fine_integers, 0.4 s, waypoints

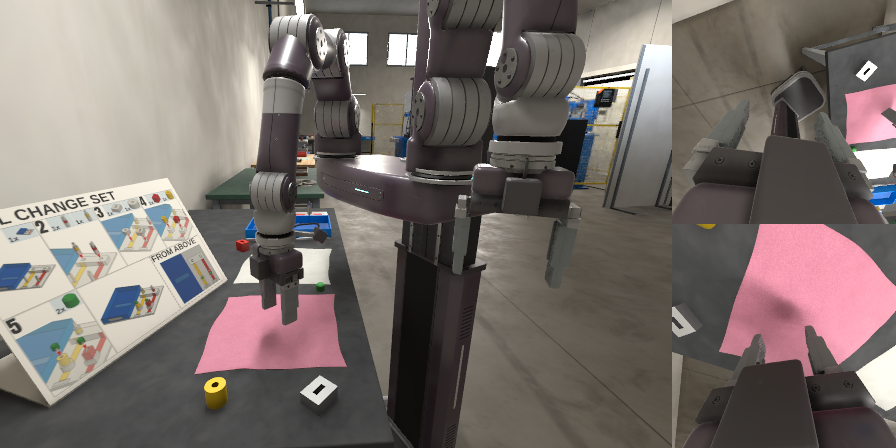R 330 71 904, 1 -1 -100, 24 -97 1, 58. L 142 375 1069, 1 1 -100, 64 -77 0, 94. Base. Camera 501 594 1236, -47 -83 -29, -87 49 1
33017,7128,90413,31109,3719,70,5829,14155,37470,106891,-29487,-10662,-121,9400,0,0,0

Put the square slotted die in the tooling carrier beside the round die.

33152,24028,89421,30974,5806,51,5829,14136,37435,106903,-29493,-10663,-131,9400,-11,10,1
